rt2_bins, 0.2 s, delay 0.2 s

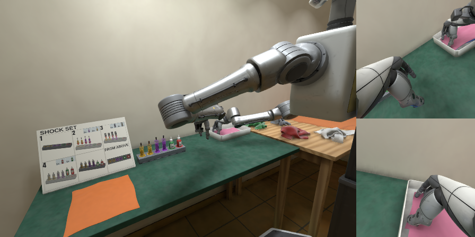R 713 -1 33, 17 31 -94, 96 -28 8, 36, tips 13 14 134, 16 84 135, 7 47 80, -11 44 71. L 539 229 117, -9 -9 -99, -100 2 9, 38, tips 12 -14 134, 16 -89 135, 7 -47 81, -11 -44 71. Base. Camera -235 786 482, 87 -43 -25, -45 -89 -6

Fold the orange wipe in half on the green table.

0 126 129 141 126 131 130 176 128 128 128 128 128 128 128 128 128 128 128 128 123 132 127 128 126 128 161 128 128 128 128 128 128 128 128 128 128 128 128 128 128 128
